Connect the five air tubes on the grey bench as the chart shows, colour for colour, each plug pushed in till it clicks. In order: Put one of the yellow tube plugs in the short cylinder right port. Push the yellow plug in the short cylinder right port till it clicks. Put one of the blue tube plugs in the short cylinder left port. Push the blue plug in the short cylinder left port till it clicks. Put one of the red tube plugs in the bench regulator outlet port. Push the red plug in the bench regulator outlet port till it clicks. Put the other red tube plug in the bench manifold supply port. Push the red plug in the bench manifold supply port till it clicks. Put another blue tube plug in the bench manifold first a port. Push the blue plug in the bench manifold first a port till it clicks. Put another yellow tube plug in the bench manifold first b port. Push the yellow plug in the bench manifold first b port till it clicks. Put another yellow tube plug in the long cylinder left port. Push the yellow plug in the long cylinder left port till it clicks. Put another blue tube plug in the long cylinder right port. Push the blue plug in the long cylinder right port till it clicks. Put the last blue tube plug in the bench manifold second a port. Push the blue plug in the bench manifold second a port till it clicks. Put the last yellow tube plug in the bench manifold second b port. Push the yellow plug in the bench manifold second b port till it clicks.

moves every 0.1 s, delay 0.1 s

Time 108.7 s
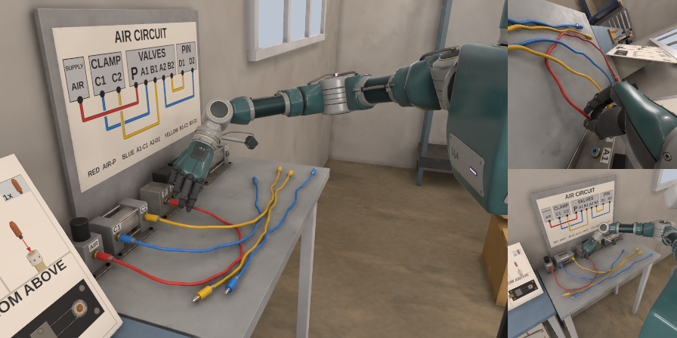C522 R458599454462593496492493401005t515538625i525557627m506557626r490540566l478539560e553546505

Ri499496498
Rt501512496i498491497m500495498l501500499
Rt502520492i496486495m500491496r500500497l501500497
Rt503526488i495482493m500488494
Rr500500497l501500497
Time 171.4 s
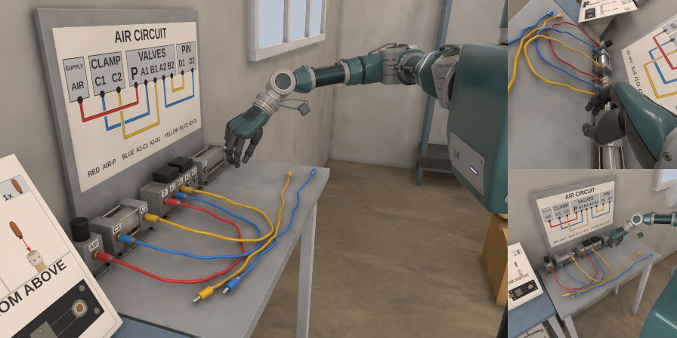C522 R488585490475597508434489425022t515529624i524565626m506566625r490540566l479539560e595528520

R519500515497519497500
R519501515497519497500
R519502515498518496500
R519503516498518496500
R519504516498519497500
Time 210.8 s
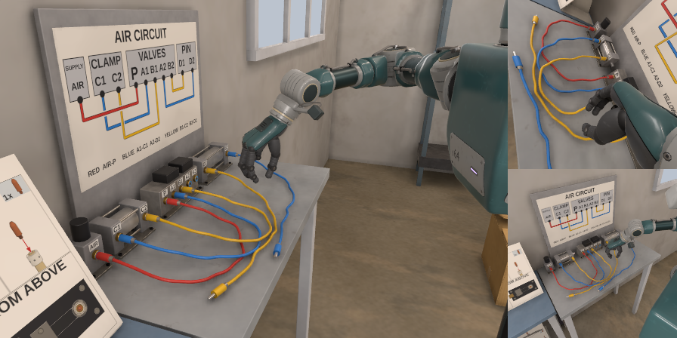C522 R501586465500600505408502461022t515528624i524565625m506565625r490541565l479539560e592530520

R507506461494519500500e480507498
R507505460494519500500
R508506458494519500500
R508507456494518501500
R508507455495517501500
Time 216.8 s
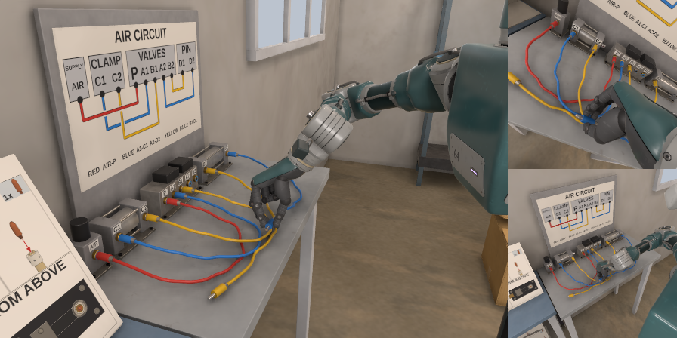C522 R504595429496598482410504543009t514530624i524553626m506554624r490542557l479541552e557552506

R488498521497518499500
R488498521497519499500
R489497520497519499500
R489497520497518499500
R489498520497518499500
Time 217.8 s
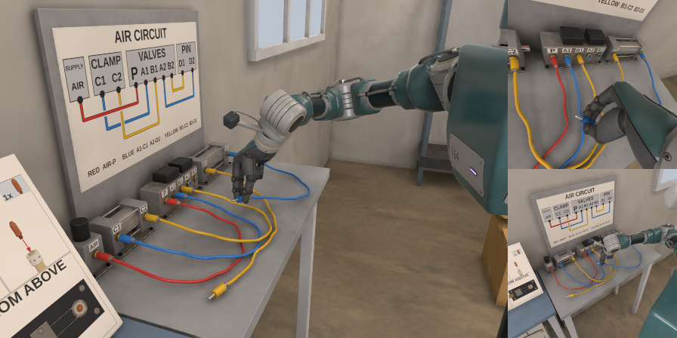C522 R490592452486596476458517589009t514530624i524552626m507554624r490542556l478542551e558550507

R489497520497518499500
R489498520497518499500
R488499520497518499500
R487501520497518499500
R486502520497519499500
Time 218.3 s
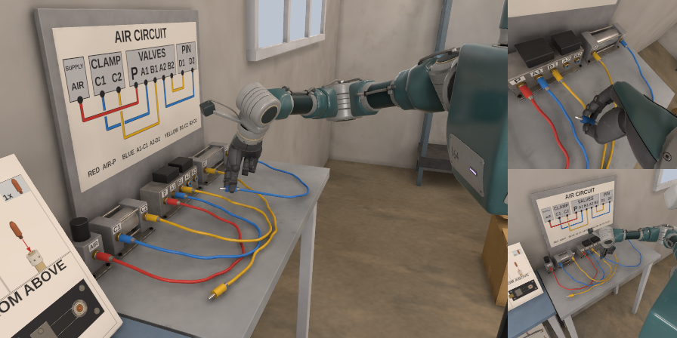C522 R482592463481595475490524597008t514530624i525552626m507554624r490543556l478542551e556551506

R484503521497519499500
R482505522497518499500t505523493e491499495
R482507521498517499500
R482508519498515500500
R483507514499510500500
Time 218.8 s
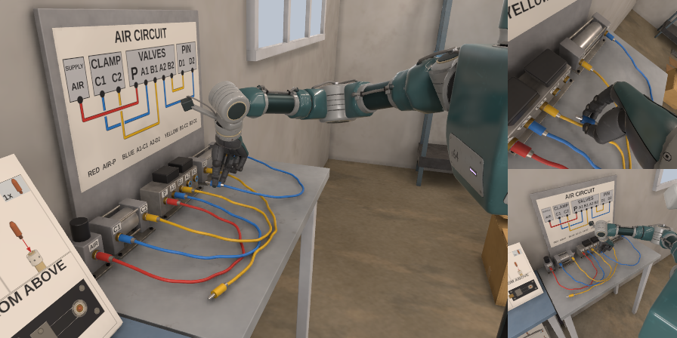C522 R473594475475594477524529593009t514530625i525552626m507554624r490543556l478542551e551551503

R486506508
R491504503500501500500
R497501501
Rt506523492
hold
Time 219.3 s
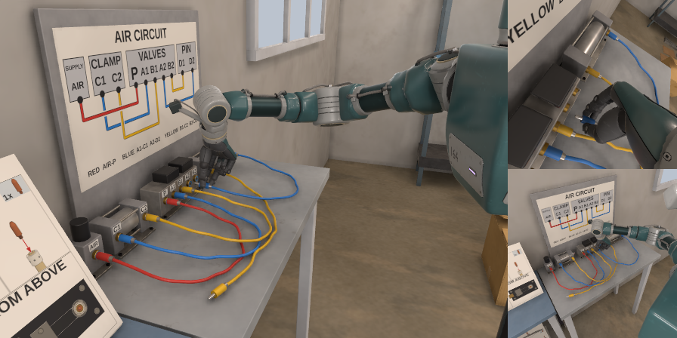C522 R466597480474594478533530590009t514530625i525552626m507554624r490543556l478542551e547552500

hold
R496502502499503497500
R492504506498506495500
R493503505498505496500
hold
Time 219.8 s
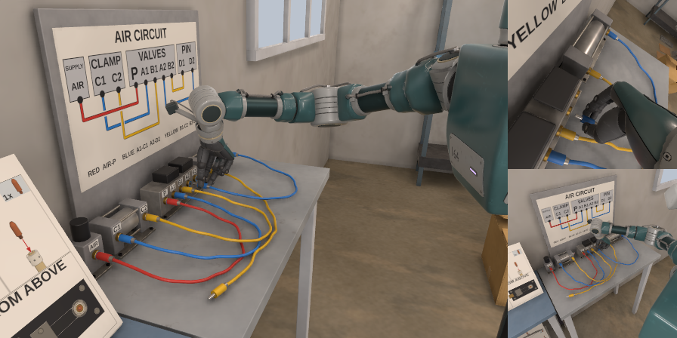C522 R464598481476594477537530588009t515530625i525552626m507554624r490543556l478542551e545552498

hold
hold
hold
hold
R500500499
R499500499
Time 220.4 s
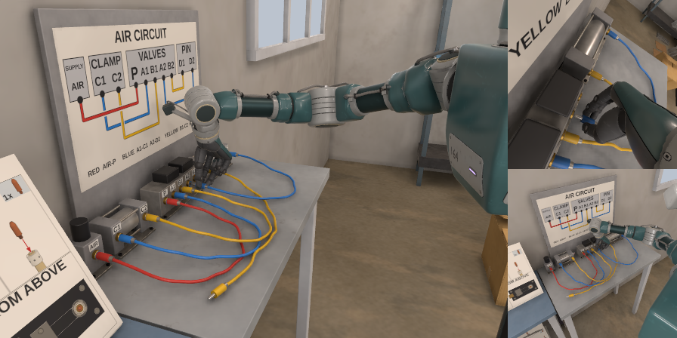C522 R463599482477595477539531587009t515530625i525552626m507554624r490543556l478542551e544552497

R499499499
R499499499
R499499499
R499499500i495486494
R499499500
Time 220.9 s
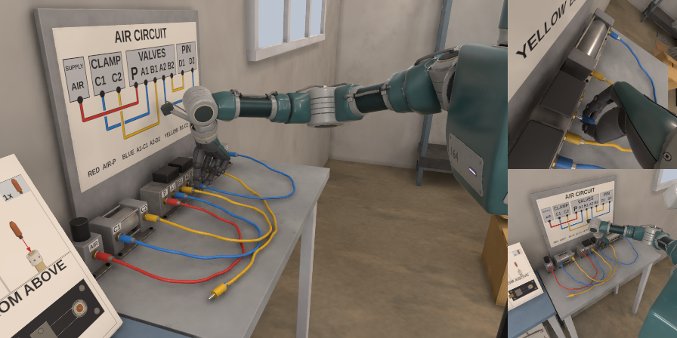C522 R462599482477595477539531587009t515530625i525552626m507554624r490543556l478542551e543552496

R499499500
hold
hold
hold
R499499500
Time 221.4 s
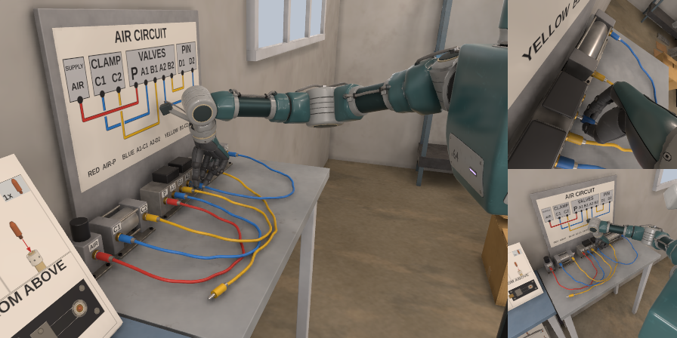C522 R462599482477595477539531587009t515530625i523552626m507554624r490543556l478542551e543552496

R497499501
R497498501
R497498500t505518495i498489496m499494498
R497499500t502506499i500496499m499498499
R498499500t501499500i500501500m500501500
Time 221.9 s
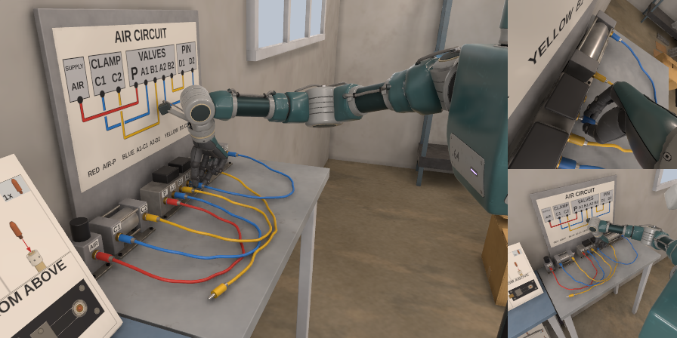C522 R461599483477595477539530587009t514530625i523553626m507554624r490543556l478542551e542552495

Rt501499500i500501500
Rt501499500i500502500m501502500
Rt501498500i500503500m500502500
Rt501495500i500508500m500507500r500499501l500499501
Rt500497499i500511499m500507500r500500503
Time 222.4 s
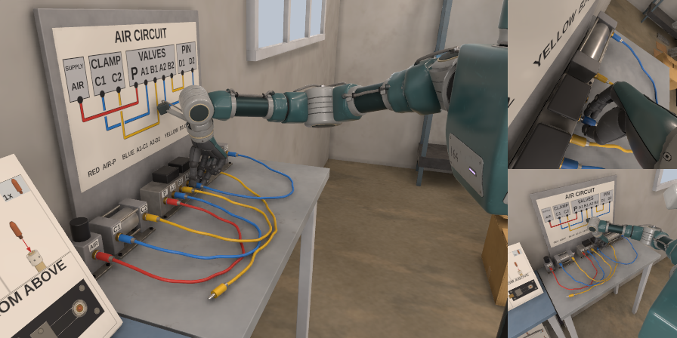C522 R460599483477595477539531587015t515526625i523556626m507557624r490543556l478542551e542552495

Rt500501500i500508500m500506501r500499504l500499504
Rt500504500i500504500m499503501r500498507l501499504
R502499498500501501500t500504500l501499506
R509500494500507504500i501500500r500499505
R516500490500512507500r500500502l501499504
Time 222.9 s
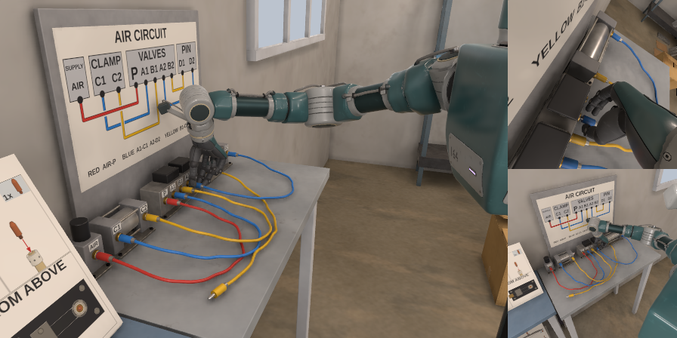C522 R460598482475594477540531586022t515528625i523565626m506564625r490540564l478539557e542552495

R515500491500512507500t500501500r500500502l500500502
R510500494499510507500
R506501495499510506500
R505501496500509505500l501500500
R504500497500505503500
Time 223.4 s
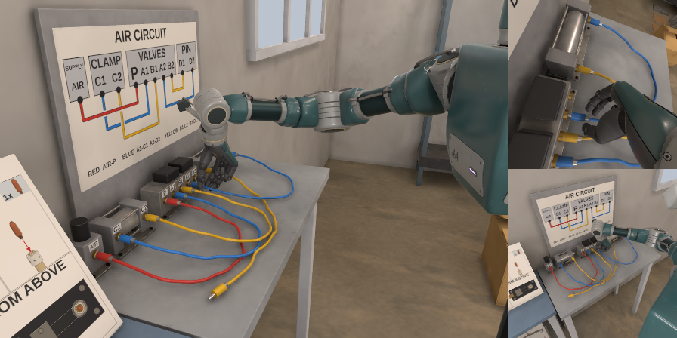C522 R466599479460590483553538576021t515529624i524565626m506564625r490540566l478539559e548556498

hold
hold
hold
R500499499
Rt500503500i500495500m500497500
R500500499t500505500i500493500m500495500
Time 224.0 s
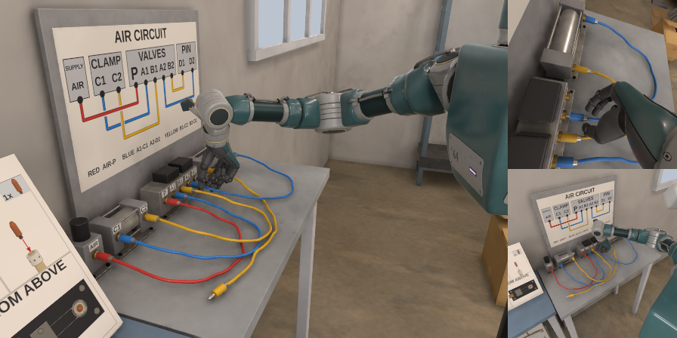C522 R466599479458589484555539574021t515529624i524565626m506564625r490540566l479539559e549556499

Rt500505500i500493499m500495500e499497501
Rt500505500i500493499m500495500
Rt500505500i500494500m500495500
Rt500505500i500495500m500495500
Rt500500499i499500500m500494500
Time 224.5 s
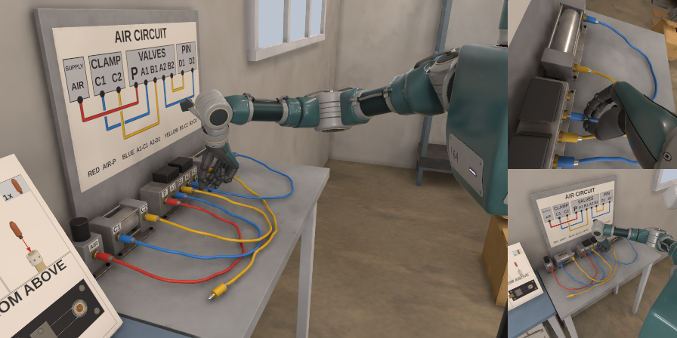C522 R466599479458589484555539574006t515535625i524555626m506557626r490540566l479539559e548556499

Rt500500499m500493499
Rm500493499
Rm500493499
Rt500506499i500497499m500497498
Rt501516496i499493498m499493496r500500498l500500498
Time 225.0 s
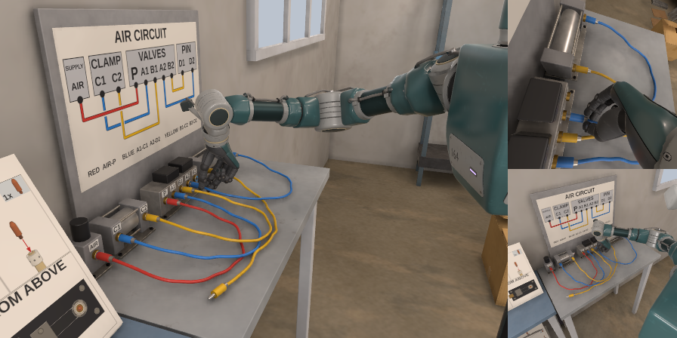C522 R466599479458589484555539574007t515532625i523555626m507552627r490540566l479539559e548556499

Rt502524492i498489496m498489494r500500497
R500499499t503525490i498490496m498487493r500500497l501500497
Rt503525490i498490496r500500497
Rt503521492i498492497m502489494r500500497l501501498
Rt504521492r500500497l500500498
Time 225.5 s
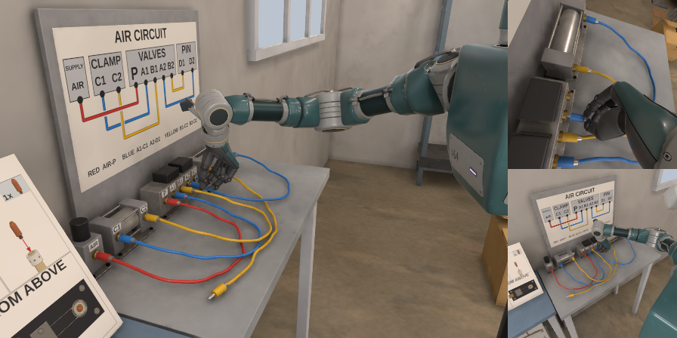C522 R466599479458589484555539574002t513535624i523552625m502552626r490540563l479539556e548556499

R499498500t504522492i498492496r500500497l500500498
R496497503t503525491i498490496m498487494l500500498
R494497504t502525490i497489495r500501497l500501498
R492498503i497489496m498487493l500501498
R491499503
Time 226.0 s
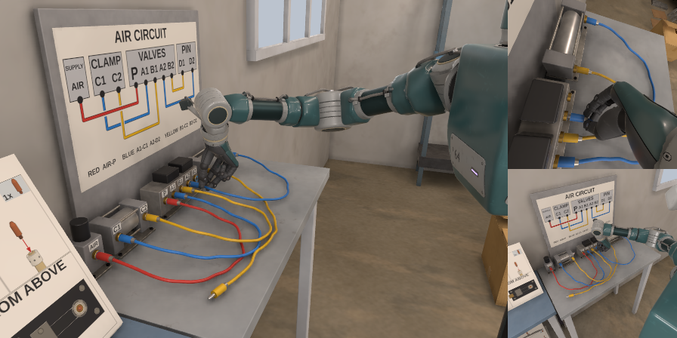C522 R465599480459590484555539574002t514535625i523552625m505552626r490540558l479540553e547555498

R491499503r500501499l500501499
R493499502t502526490l500501499
R494498501r500501499
R494498501r499501499
hold
hold
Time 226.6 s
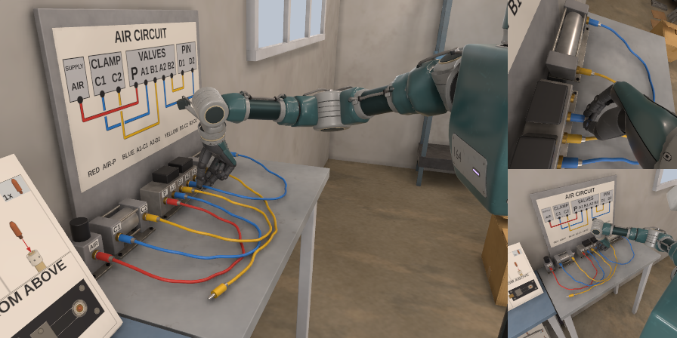C522 R464598480459590484555538574002t515535625i523552625m508551625r490542556l478542551e547555498

R498499500
R501500499
R502500498r500501499
R503500498i497489495
Rt502526490
hold
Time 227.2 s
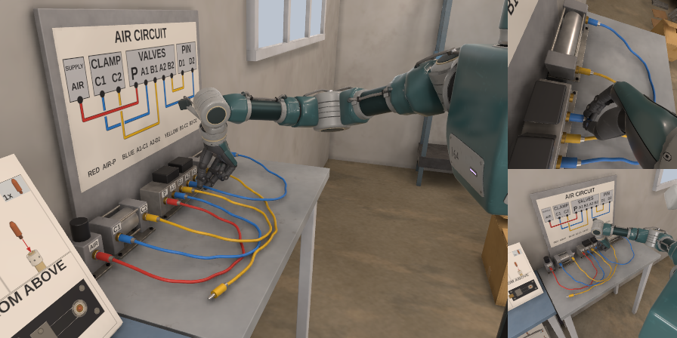C522 R465599480458589484555539574002t516535625i523552625m508551626r490543556l478542551e548555499

R500499498t501519493i499494497m497493496r500499502l500499501
R499499499t500505498i500505500m498504499r500498506l500499503
Rt499495499i501512501m499512499l501497506
R501498499t500493500i500513501m499512500l501498507
R506490500t500492500i500509500m499510500r500500502
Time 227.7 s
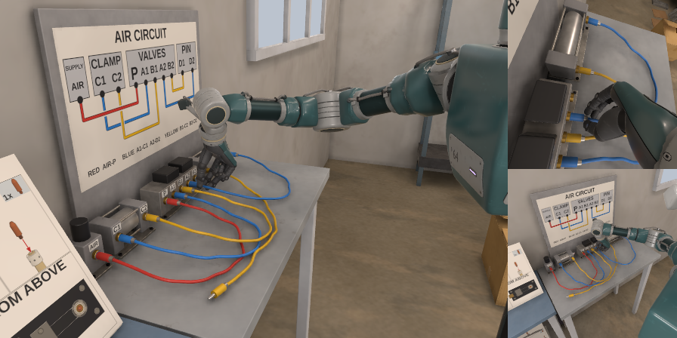C522 R464599480458589484555539574011t515533624i524559626m507560625r490541561l478539556e547555498

R512481499t500498500i500501499m500502500r500500502
R517474492502495500500t500499500i500501500m500501500r500500502
R519473481503490500500i500501500r500500502
R515480470504485499500i500501500r500500502e499493502
R510490462505483498500e493495497
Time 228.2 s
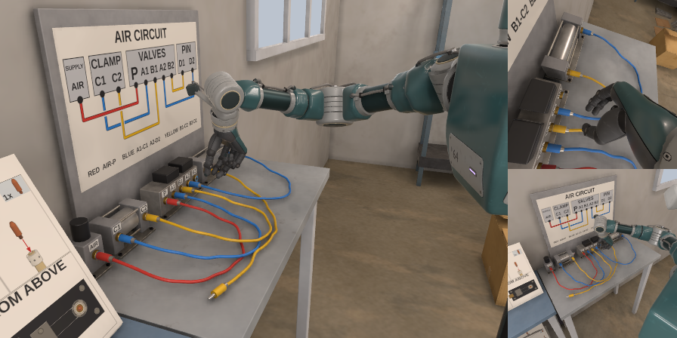C522 R472588476459590483547537580022t515528624i523565625m506566625r490541564l479539559e550553501

R506496459505482499500
R504497461505482499500r500499501e489497493
R504498463505482499500e487490494
R504498464505482499500e487487495
R505498466505482499500e487487494
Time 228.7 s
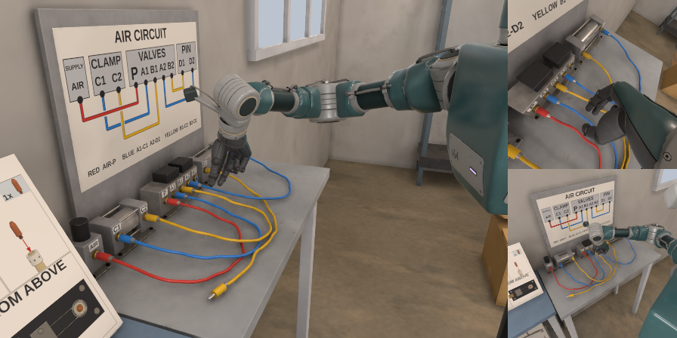C522 R475586455467592480518527595023t515528624i524565625m506566625r490540566l479539559e545550498

R504498466505481499500e487486494
R504499467505482499500e487487493
R504500467505482499500e487491491
R504501467504482499500e487491490
R504501467504482499500e487487491
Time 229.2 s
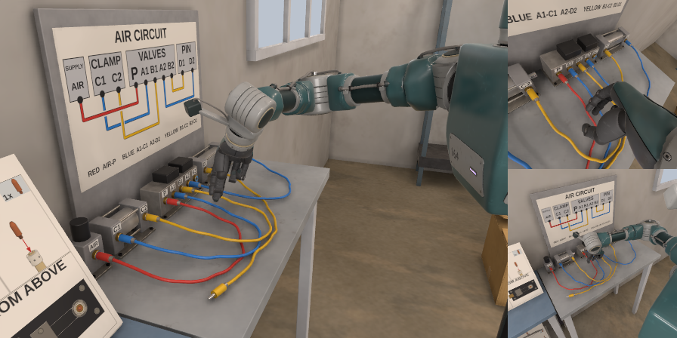C522 R477586437476595479485518597023t515528624i524565625m506566625r490540566l479539559e537543494

R504502468504482500500e488491490
R504504467503482500500e489496489
R504506466503482500500
R504506466504482500500
R504506464504482500500
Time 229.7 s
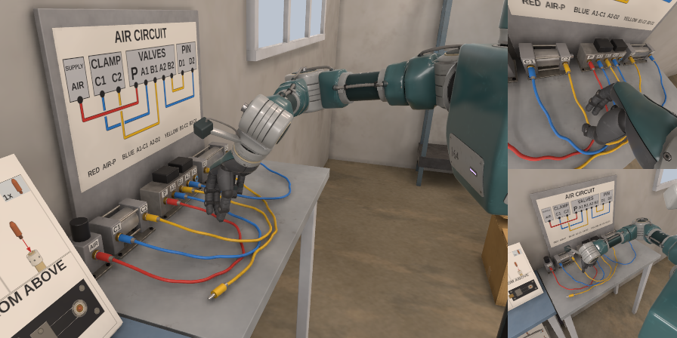C522 R480588420483596479453511588023t515528624i524565625m506566625r490540566l479539559e530540487

R505506463505482500500
R505507461506482500500
R505507459506482499500e483498471
R504509461506485499500e484498471
R504509466506488499500e487501472
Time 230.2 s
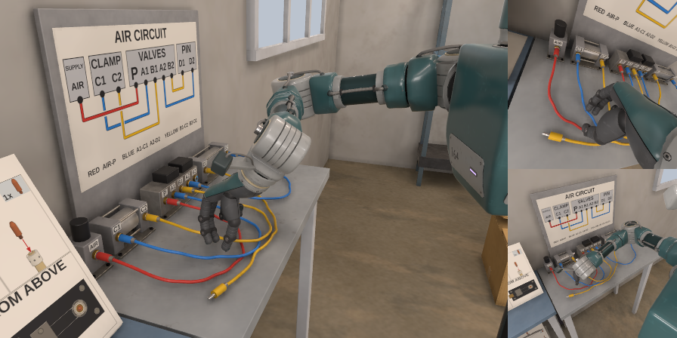C522 R483592400490598485427503568023t515528624i524565625m506566625r490540566l479539559e522541474

R504511473504492499500e491504478
R504510481502495499500
R502506490
hold
hold
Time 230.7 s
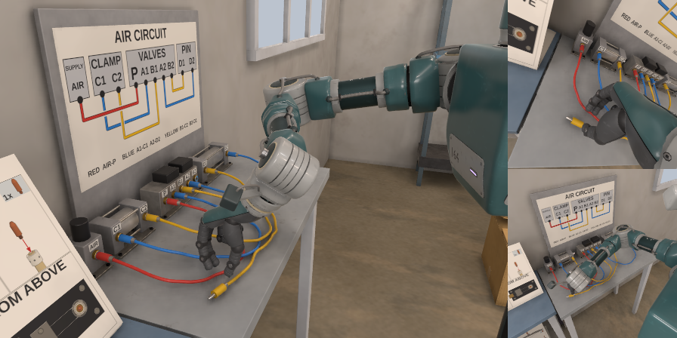C522 R484597390493599489420501560023t515528624i524565625m506566625r490540566l479539559e517542463

R501500499
R501501498
R500504495500499501500
R500508493500498501500
R500513493
R501515496
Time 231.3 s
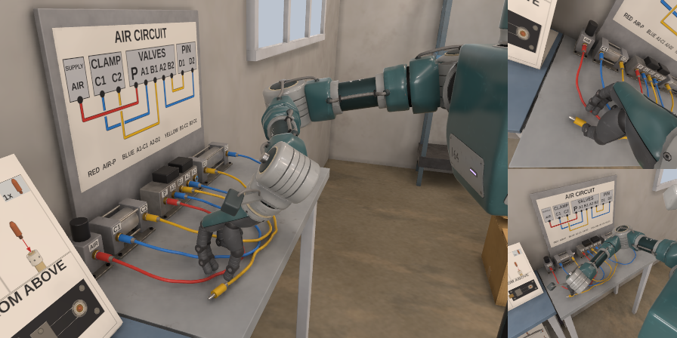C522 R484598388492599489419500559023t515528624i524565625m506566625r490540566l479539559e517543462

R501514498
R501512499
R501511499
R501509499
R501505499
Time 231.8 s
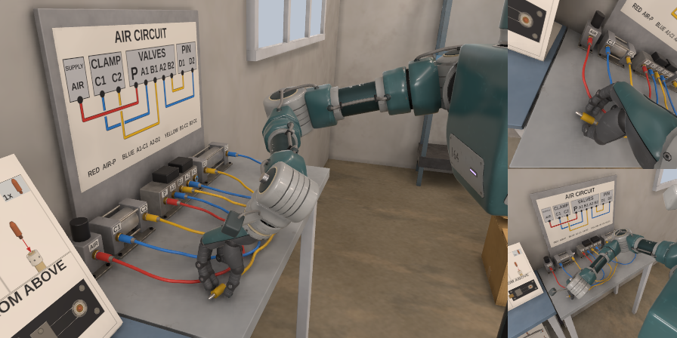C522 R484606388492599489419500558023t515528624i524565625m506566625r490540566l479539559e518547461

R502505499500500499500
hold
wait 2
R502504499t500503500i500497500m500499501
Rt500505500i500495500m500497501
hold
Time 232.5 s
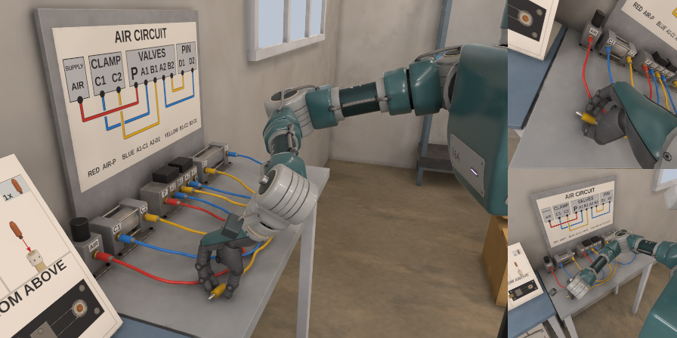C522 R483606388492599489419500559021t515528624i524564625m506565624r490540566l479539559e518548461

Rt500505500i500495500m500497501
Rt500505500i500495500m500497501
Rt500505500i500495500m500497501
R502504499t500501500i500500499m500496501
Ri500500499m500496500
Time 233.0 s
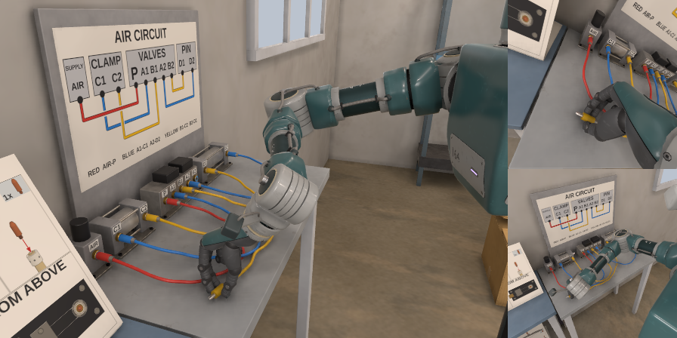C522 R483606388492599489419500559012t515533625i524558626m506561625r490540566l479539559e518548461

Rt500506498i499496499m500499500
Rt501515495i499492498m500497498r500501498l500501499
Rt502523492i498488496m499493496r500500497l501500497
Rt503524491i498487495m499491496r500500497l501500497
Rr500500497l501501497
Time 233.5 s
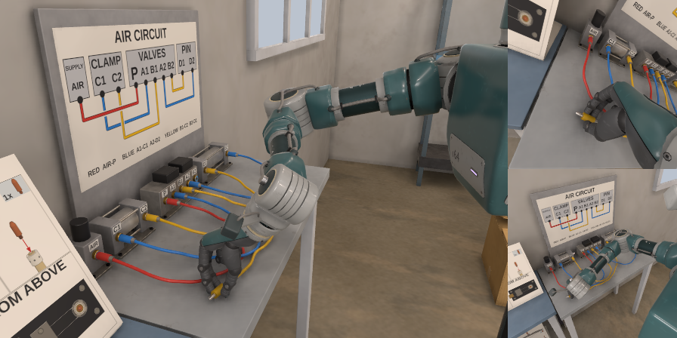C522 R483606388492599489419500559009t515534624i524558626m506559624r490540564l479539558e518548461

Rr500500497l501501497
R501502499r500500497
R501495499r500500497l500500498e499495501
R501486501e498489503
R501477509500504500500r500501497l500500498
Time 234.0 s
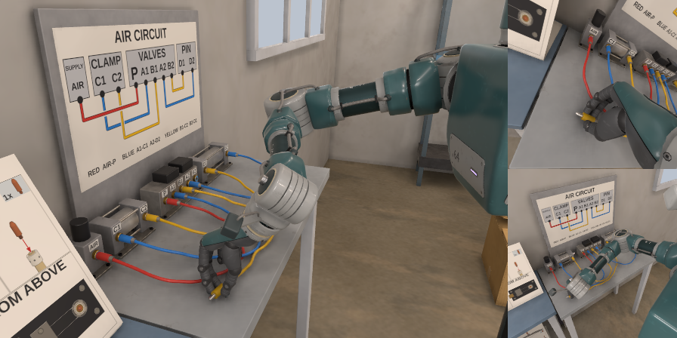C522 R484605388493599489419501559009t515534624i525557625m506559624r490540560l479540554e517547461

R502474520499508500500
R501479534499512501500
R500488545499514500500i496487495r500501499l500501499e513493532
R500495550499516500500e515488535
R500496550499518500500e515483533
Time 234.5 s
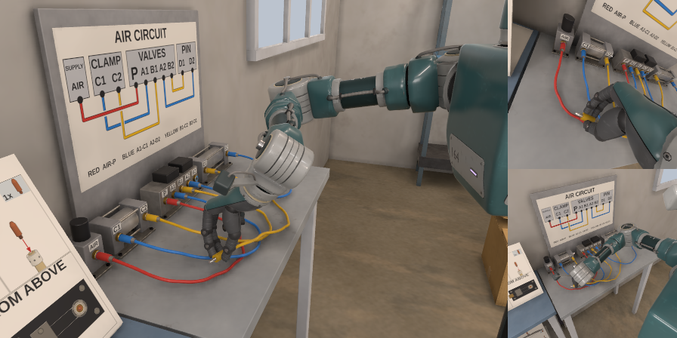C522 R483595402491599488429502571009t515534624i525557625m506559624r490541557l479540552e521542472

R501496548499519500500r499501499l500501500e517489531
R501497546499519500500e518496527
R501498546498519501500e520498526
R500497545498519501500
R500497544498518500500
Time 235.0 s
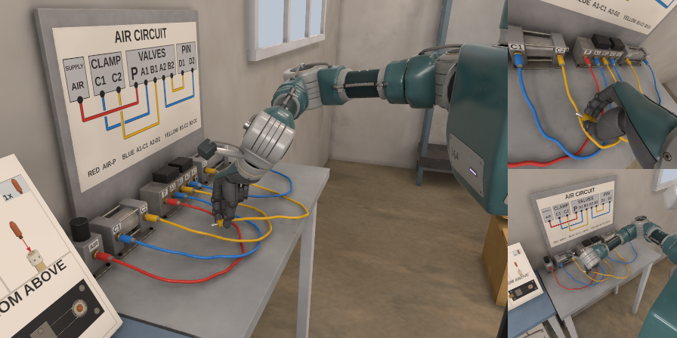C522 R482594428486598489458504590009t515534624i524557626m506559624r490542556l478542551e530537488

R500497544497518500500
R501497544497519501500
R501497545497519501500e522496520
R500497546497519500500e522494519
R499496547497518500500
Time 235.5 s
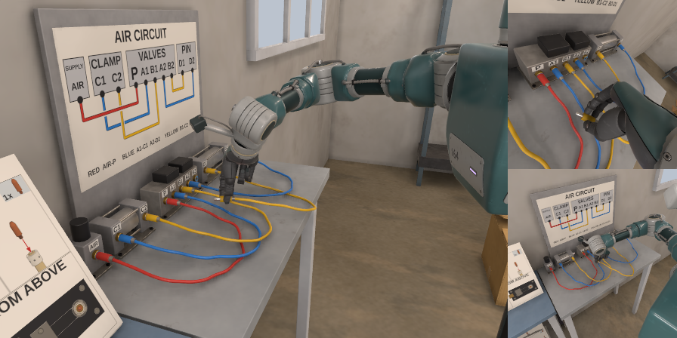C522 R481592456481598488495511599009t515534624i524557626m506559624r490542556l478542551e544536502

R497499548498518500500
R493501547499517499500
R486504541502515499500
R481507533504513498500
R480509524504510499500e487501491
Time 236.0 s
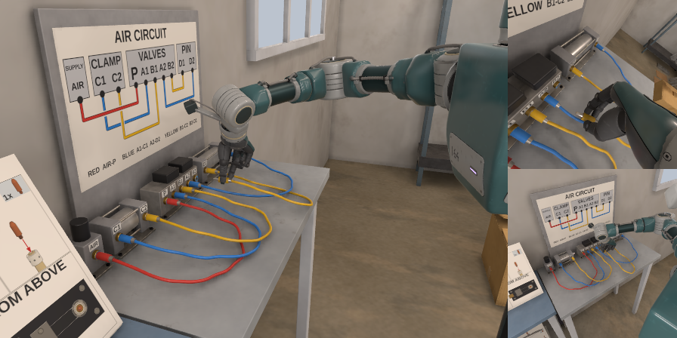C522 R477593479479598492523513596009t515534624i524557626m506559624r490542556l478542551e549536505

R481509517502507500500
R485506511
R489504506
R494502502
R499501499500500500500
